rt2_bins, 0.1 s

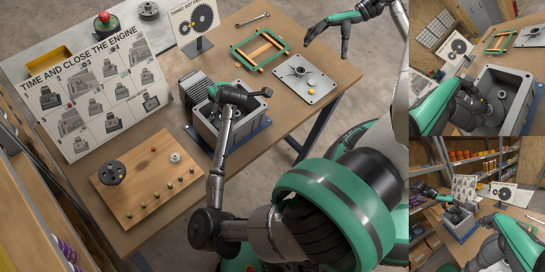R 370 -305 1128, -30 64 -71, 91 42 0, 96, tips 15 -12 123, 21 106 124, 4 106 125, -13 107 122, -28 104 102. L 455 20 1014, 0 1 -100, -87 49 0, 35, tips 15 -20 124, 24 -70 126, 6 -71 125, -10 -43 56, -22 -42 51. Base. Camera 5 471 1926, 39 -32 -87, -63 -78 0

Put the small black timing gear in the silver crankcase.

0 128 128 128 128 128 128 0 128 128 128 128 128 128 128 128 128 128 128 128 128 128 128 128 128 125 128 128 128 201 128 128 128 128 128 128 128 128 128 128 128 128 128 128 128 128 128 128
